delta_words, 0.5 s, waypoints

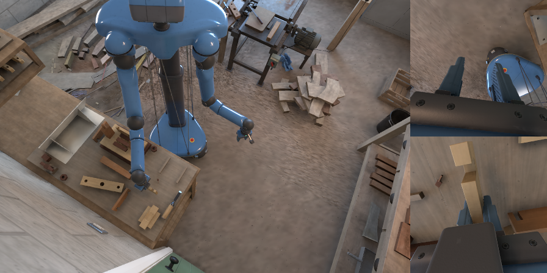R -305 1544 306, 1 100 -4, -49 -3 -87, 18. L 347 1577 665, 0 100 -1, -96 0 -28, 45. Base. Camera 2443, 5 92 39, 100 -5 0

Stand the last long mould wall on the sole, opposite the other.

R left 3 up 76 near 57 tipnear 8 tipright 1 close 18 L right 0 B500500500
